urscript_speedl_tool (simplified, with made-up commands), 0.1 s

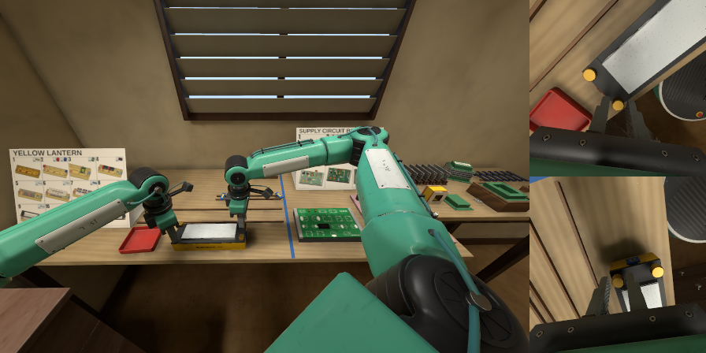R -77 478 425, 0 100 0, -7 0 -100, 25. L -295 477 363, 0 100 1, 64 1 -76, 25. Base. Camera 548, 0 56 83, 100 0 0

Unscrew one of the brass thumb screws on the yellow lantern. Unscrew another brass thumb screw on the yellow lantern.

right: speedl(in_tool([0.002, -0.003, 0.002, -0.01, 0.00, 2.02]), a=5)
right: rq_move(198)
left: speedl(in_tool([-0.005, -0.001, -0.001, -0.01, 0.01, 2.02]), a=5)
left: rq_move(198)
set_base([0.000, 0.000, 0.00])
